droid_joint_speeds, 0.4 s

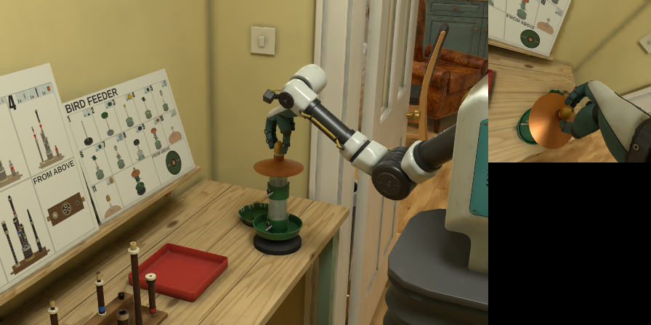R joints 39 21 86 1 -92 26, 576 -426 1053, 0 0 -100, 83 -56 0, 32, tips 15 23 124, 23 70 125, 6 71 125, -10 40 66, -22 39 60. Torso joints 416. Base. Camera -52 1034 1623, 42 -83 -36, -89 -45 0

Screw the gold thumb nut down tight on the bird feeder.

[-0.05, 0.24, 0.06, 0.69, 0.11, -0.61, 0.66, 0.000, 0.000, 0.000, 0.000, 0.000, 0.000, 0.000, 0.000, 0.000, 0.000, 0.000, 0.000, 0.000, 0.000, 0.000, 0.000, 0.000, 0.000, 0.000]
